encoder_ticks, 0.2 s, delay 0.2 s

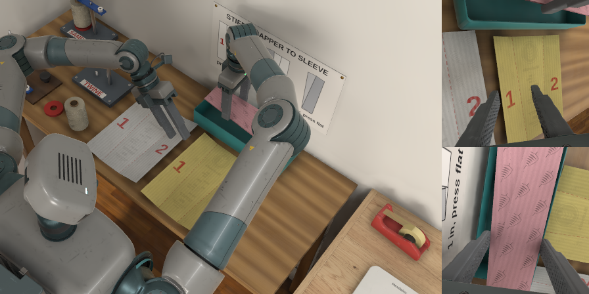R joints 113 3 -118 64 -57 78 -38, 704 9 114, 0 -1 -100, -100 1 0, 80. L joints 81 47 -73 117 102 -69 67, 536 87 93, 0 -57 -82, -1 -82 57, 51. Torso joints 561. Base. Camera -210 -499 1340, 51 30 -81, 57 -82 5
3333,2086,701,2781,1396,2936,1618,80,2974,2578,1215,3376,3209,1259,2813,51,561,0,0,2048

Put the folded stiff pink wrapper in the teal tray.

3324,2063,699,2740,1399,2940,1638,76,2974,2578,1215,3376,3209,1259,2813,51,561,0,0,2048
